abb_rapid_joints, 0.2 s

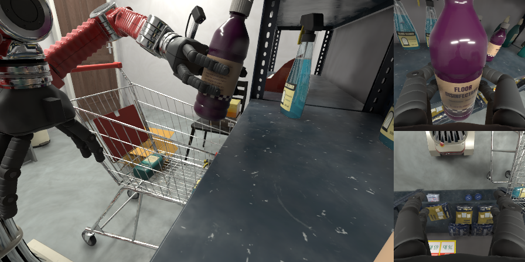R joints 109 0 -64 92 93 -116 4, 464 82 864, 0 0 -100, 0 100 0, 126, tips 18 -74 147, 18 74 147, -18 74 147, -18 -74 147. L joints -3 128 26 111 -116 11 -21, 698 270 1013, 87 -38 -30, -36 -92 13, 39, tips 18 27 144, 18 -28 145, -18 -30 145, -18 29 145. Torso joints 173. Camera 776 -71 1067, -34 85 -41, 92 38 3
T_ROB_R: MoveAbsJ [109.4,-0.4,-64.3,92.3,93.0,-115.8,3.8], vmax, fine, tool0;
T_ROB_R: g_MoveTo 126.1;
T_ROB_R: Set_thumb [18.4,-73.8,146.7];
T_ROB_R: Set_index [18.4,73.6,146.7];
T_ROB_R: Set_middle [-18.4,73.6,146.7];
T_ROB_R: Set_ring [-18.4,-73.7,146.7];
T_ROB_L: MoveAbsJ [-3.1,127.6,25.9,111.4,-116.0,11.0,-20.7], vmax, fine, tool0;
T_ROB_L: g_MoveTo 38.6;
T_ROB_L: Set_thumb [18.5,27.1,144.1];
T_ROB_L: Set_index [18.4,-27.5,145.2];
T_ROB_L: Set_middle [-18.4,-30.0,145.4];
T_ROB_L: Set_ring [-18.4,28.7,144.9];
Set_torso [173.5];

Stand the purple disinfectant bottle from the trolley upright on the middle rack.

T_ROB_L: MoveAbsJ [-17.0,128.6,37.9,104.7,-125.4,8.3,-20.6], vmax, fine, tool0;
T_ROB_L: g_MoveTo 24.2;
T_ROB_L: Set_thumb [18.5,1.9,135.9];
T_ROB_L: Set_index [18.4,17.3,121.2];
T_ROB_L: Set_middle [-18.4,16.9,120.5];
T_ROB_L: Set_ring [-18.4,-14.5,124.2];
